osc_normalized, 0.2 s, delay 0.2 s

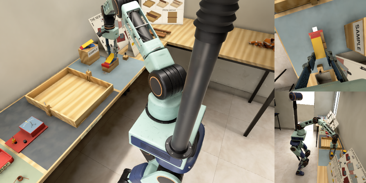R 552 -373 94, 0 0 -100, 100 1 0, 38. Base. Camera -118 492 732, 36 -65 -67, -87 -48 0

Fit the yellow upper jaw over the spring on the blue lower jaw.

[0.001, -0.001, -0.002, 0.000, 0.000, 0.000, 0.53, 0.000, 0.000, 0.000]
